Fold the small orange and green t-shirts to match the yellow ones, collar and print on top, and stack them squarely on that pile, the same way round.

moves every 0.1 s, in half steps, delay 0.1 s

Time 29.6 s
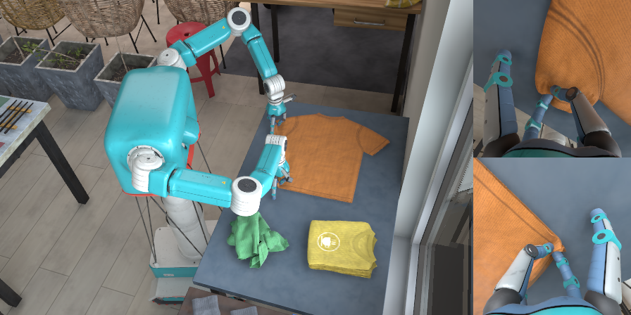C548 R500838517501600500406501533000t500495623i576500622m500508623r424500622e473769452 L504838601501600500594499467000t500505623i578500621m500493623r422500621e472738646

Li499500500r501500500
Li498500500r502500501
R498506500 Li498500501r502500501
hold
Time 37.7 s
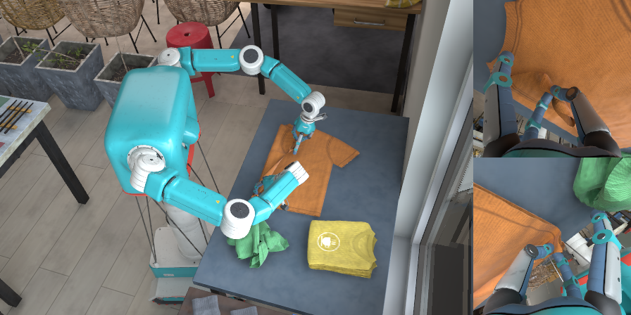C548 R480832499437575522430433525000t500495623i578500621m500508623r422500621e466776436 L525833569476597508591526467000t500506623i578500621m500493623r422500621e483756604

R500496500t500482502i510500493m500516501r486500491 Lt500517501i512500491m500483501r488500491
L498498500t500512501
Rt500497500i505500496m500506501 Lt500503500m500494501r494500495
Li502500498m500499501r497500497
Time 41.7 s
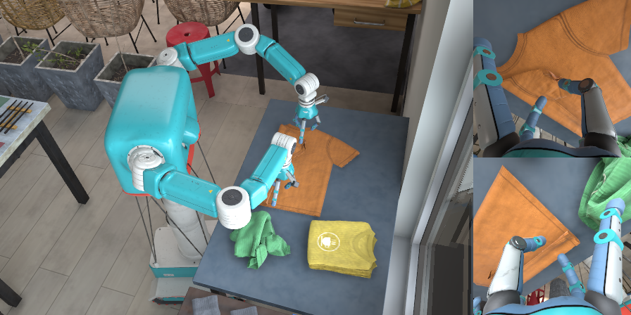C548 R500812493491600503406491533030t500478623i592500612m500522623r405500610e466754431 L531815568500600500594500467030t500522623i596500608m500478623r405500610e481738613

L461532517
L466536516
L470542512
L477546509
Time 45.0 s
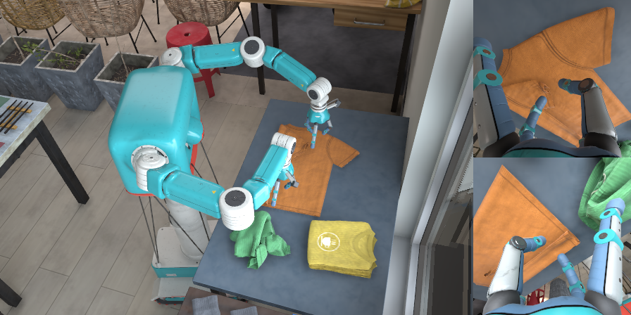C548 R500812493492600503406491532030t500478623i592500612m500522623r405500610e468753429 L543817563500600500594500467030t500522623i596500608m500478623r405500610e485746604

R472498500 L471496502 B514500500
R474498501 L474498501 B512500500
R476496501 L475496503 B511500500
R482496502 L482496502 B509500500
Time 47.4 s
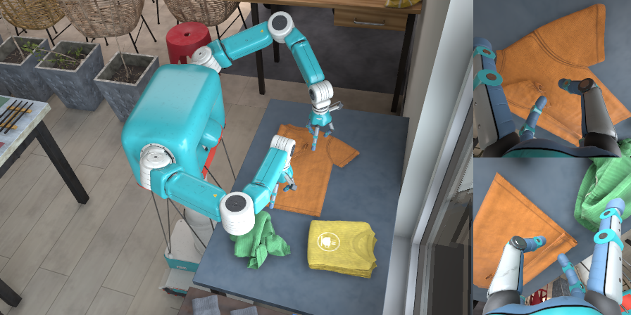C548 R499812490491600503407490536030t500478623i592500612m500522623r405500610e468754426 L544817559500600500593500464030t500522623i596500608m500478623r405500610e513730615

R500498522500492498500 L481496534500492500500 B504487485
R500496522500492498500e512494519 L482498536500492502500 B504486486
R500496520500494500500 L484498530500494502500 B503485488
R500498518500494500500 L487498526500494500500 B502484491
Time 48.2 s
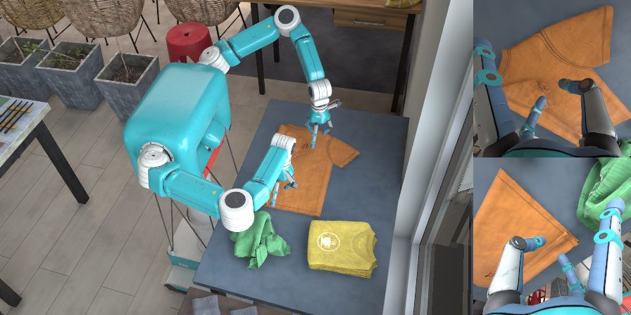C548 R500812492491600503406491534030t500478623i592500612m500522623r405500610e468754429 L543817562500600500594500466030t500522623i596500608m500478623r405500610e519726619

R499498504500498500500 L497496507500498500500
R499496506
L498498502
hold
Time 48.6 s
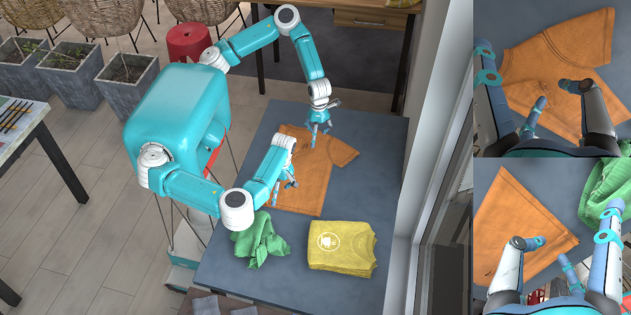C548 R500812492491600503406491533030t500478623i592500612m500522623r405500610e468754429 L543817562500600500594500467030t500522623i596500608m500478623r405500610e520726620

L498498502
hold
hold
R500498500
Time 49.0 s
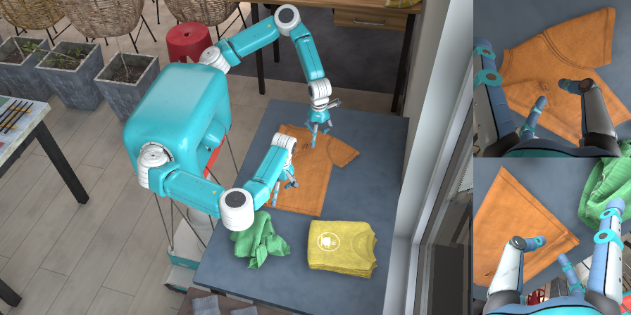C548 R500812492491600503406491533030t500478623i592500612m500522623r405500610e468754429 L543817563500600500594500467030t500522623i596500608m500478623r405500610e520726620

hold
R504500499 L506498497 B500500500
R515506495500500498500 L519504493
R533516489499500496500 L536510486
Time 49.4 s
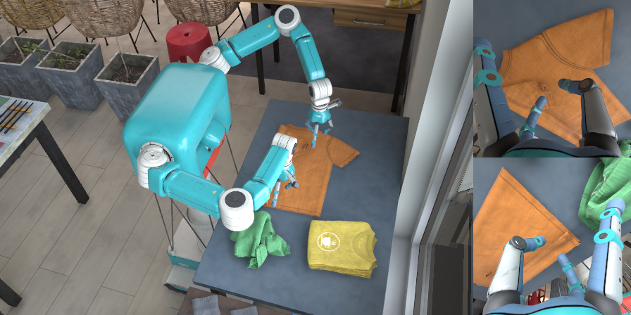C548 R501812492491600503406491533030t500478623i592500612m500522623r405500610e468754429 L545817562500600500594500466030t500522623i596500608m500478623r405500610e520726619

R546524484497500494500 L554514481
R554526483497500494500 L563516476
R558528483499500494500 L565518473
R558528481499500494500 L565518475
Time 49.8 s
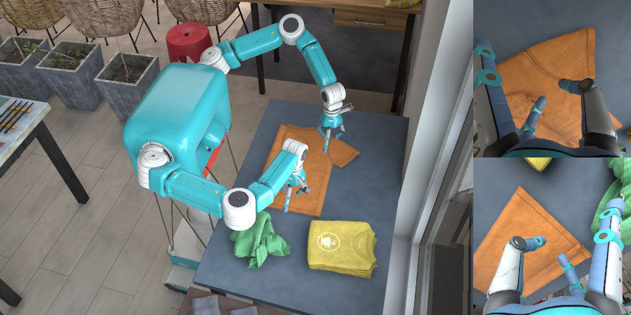C548 R512818488495600502406494534030t500478623i592500612m500522623r405500610e469757431 L556821558499600500594501466030t500522623i596500608m500478623r405500610e523732613

R558528481497500492500 L565516475
R552524484 L557514477500500498500
R541520487497500494500 L545510481
R527512492 L531506489
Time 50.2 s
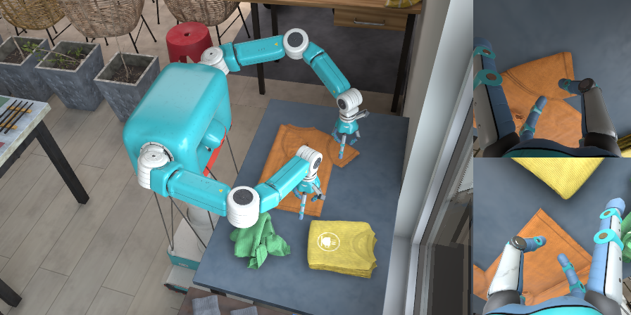C548 R524824484498600500406498534030t500478623i592500612m500522623r405500610e472760436 L570825553499600500594501466030t500522623i596500608m500478623r405500610e526742603

R512504496 L514502496
hold
hold
hold
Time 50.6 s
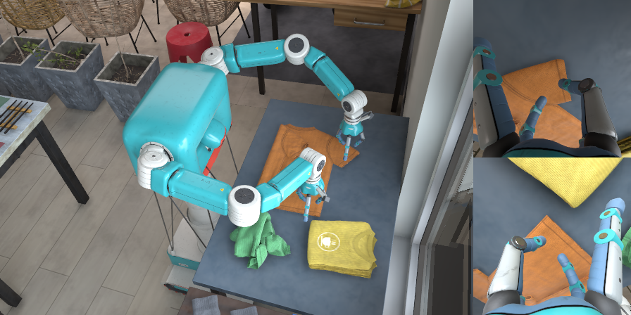C548 R527826484500600500406500534030t500478623i592500612m500522623r405500610e472762438 L572826552500600500594500466030t500522623i596500608m500478623r405500610e526745599

hold
hold
R498496500 L500496502
hold
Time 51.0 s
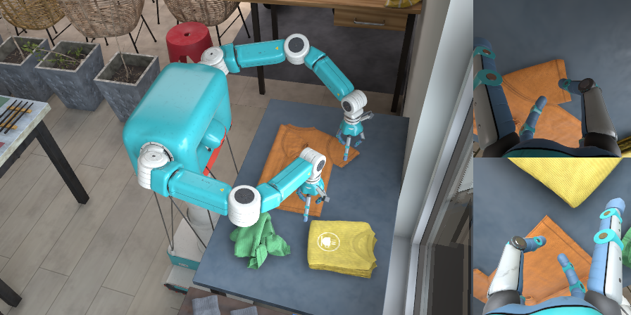C548 R527826484500600500406500534030t500478623i592500612m500522623r405500610e472762438 L573826552500600500594500466030t500522623i596500608m500478623r405500610e526745600

hold
hold
R502498502500506500500 L500498502
R506502501500514500500 L504502501
R509508503500520500500 L506508501
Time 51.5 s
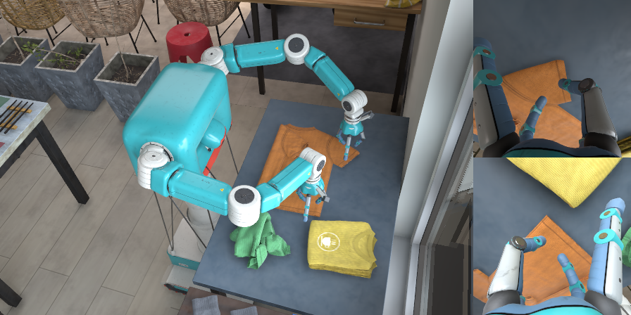C548 R527826483500600500406500535030t500478623i592500612m500522623r405500610e472762438 L573826552500600500594500466030t500522623i596500608m500478623r405500610e526745600

R510514500502526500500 L509514503
R508520501502528500500 L507520503
R507524503500528500500e504510512 L504522501
R505528503500524500500 L504524501500498498500
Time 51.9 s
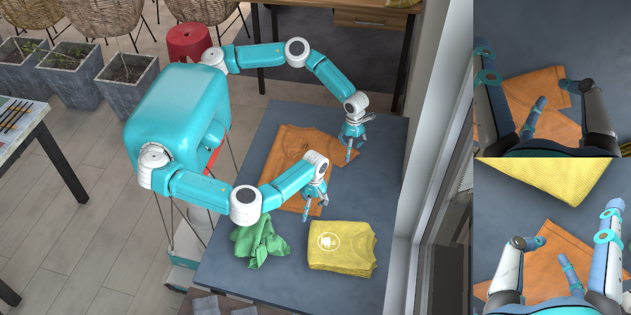C548 R529829484500600501414499551030t500478623i592500612m500522623r405500610e473764440 L575829552500600500594500466030t500522623i596500608m500478623r405500610e526748598

R502528502500520498500 L500526502
R498528500500512498500 L498526500
R498522500 L498520498
R498512500 L498512500
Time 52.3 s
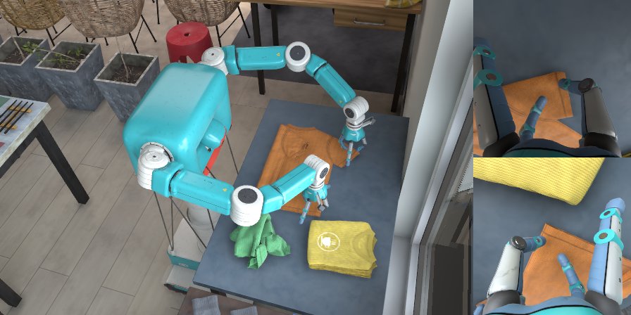C548 R530835484500600500422500563030t500478623i592500612m500522623r405500610e473767441 L575835552500600500594500467030t500522623i596500608m500478623r405500610e526752597

hold
hold
hold
R500498500
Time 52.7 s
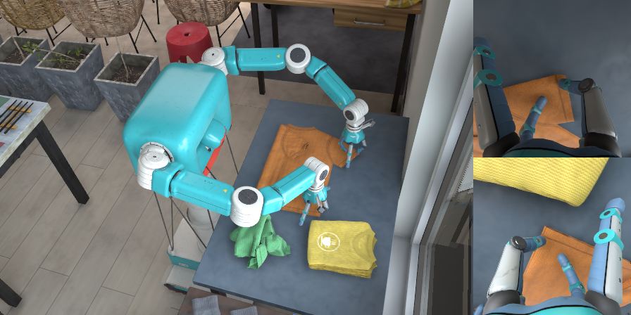C548 R530837484501600500423500563030t500478623i592500612m500522623r405500610e473768442 L575837552500600500594500467030t500522623i596500608m500478623r405500610e526754597

R500502500 L498500500
R498504500 L498502500
R498504500 L498504500
R498504500 L500504500
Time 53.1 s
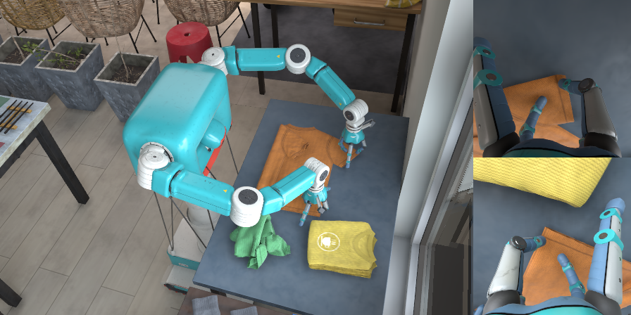C548 R530838484501600500423500563030t500478623i592500612m500522623r405500610e473769442 L575838552500600500594500467030t500522623i596500608m500478623r405500610e526754596

R498506500 L500504500
L498506500
Lt500500501
Rm500501501
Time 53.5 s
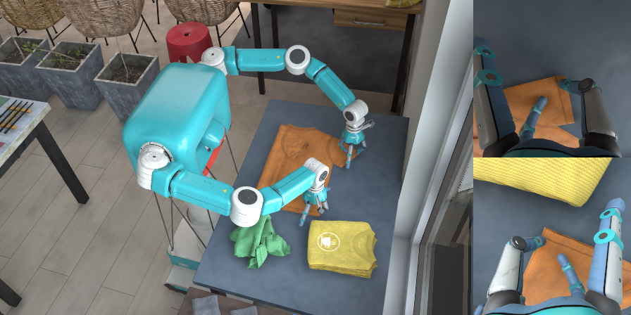C548 R530839484501600501423500563029t500478623i592500612m500521623r405500610e473769442 L575838552501600500595499467029t500522623i596500608m500479623r405500610e526755596

hold
Rm500502501 Lm500499501
hold
hold
